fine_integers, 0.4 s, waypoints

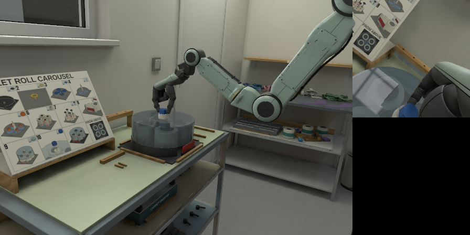R 702 74 1054, 1 1 -100, 100 10 1, 15, tips 16 32 148, 21 77 150, 8 54 76, -13 51 68. Base. Camera 23 988 1342, 53 -80 -27, -82 -56 5
70224,7409,105356,-21073,-23276,-248,1463,1597,3198,14824,2052,7739,14967,833,5403,7564,-1333,5132,6752,0,0,0

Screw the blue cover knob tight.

70175,7354,105367,-21480,-22897,-195,0,3671,7375,13016,2693,4265,13405,833,5411,7563,-1331,5136,6743,62,0,2
